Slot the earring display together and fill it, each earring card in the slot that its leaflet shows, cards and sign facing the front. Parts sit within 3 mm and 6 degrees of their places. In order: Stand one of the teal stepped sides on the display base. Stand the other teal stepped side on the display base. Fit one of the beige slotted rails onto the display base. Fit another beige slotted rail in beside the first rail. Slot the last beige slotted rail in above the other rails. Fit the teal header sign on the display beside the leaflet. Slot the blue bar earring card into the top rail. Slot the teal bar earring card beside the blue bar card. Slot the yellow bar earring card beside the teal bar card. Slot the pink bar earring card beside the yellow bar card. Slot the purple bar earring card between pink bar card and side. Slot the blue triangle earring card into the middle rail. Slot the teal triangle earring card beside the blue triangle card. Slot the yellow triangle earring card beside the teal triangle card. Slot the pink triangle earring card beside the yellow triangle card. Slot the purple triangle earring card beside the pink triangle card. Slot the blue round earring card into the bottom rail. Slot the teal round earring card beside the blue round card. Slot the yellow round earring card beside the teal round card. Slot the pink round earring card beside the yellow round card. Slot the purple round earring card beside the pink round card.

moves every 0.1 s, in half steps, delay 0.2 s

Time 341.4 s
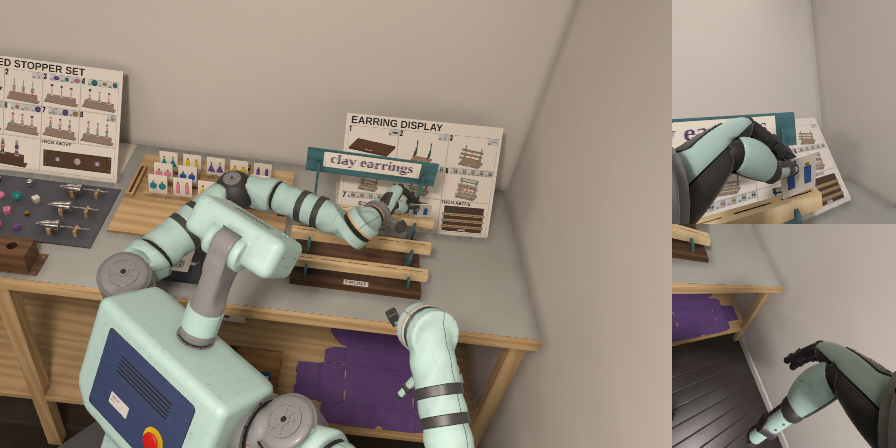C540 R566720404475596491591526532080t513490603i518589604m503590605e563708336 L573716528578552533501552415000t513466605i517456606m503457605e469710518

hold
hold
hold
hold
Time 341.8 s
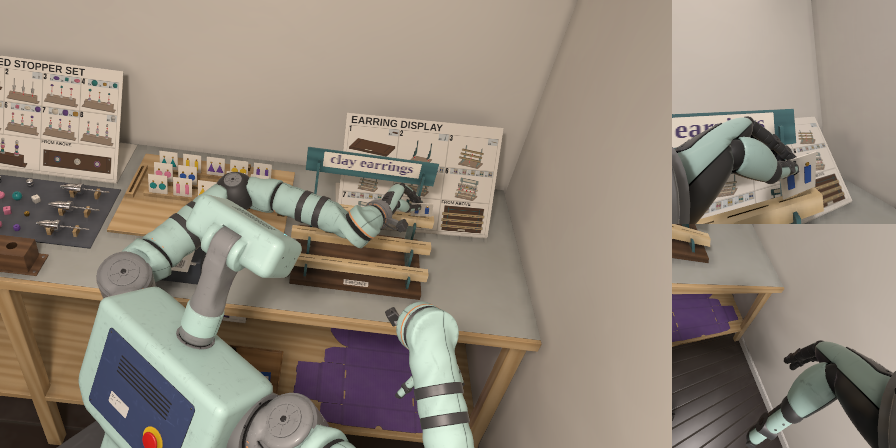C540 R565720404475596491591526532080t513490603i518589604m503590605e563708336 L574716529579552533501552415000t513466605i517456606m503457605e468711518

L494498503
hold
hold
hold
L496498499503502500500
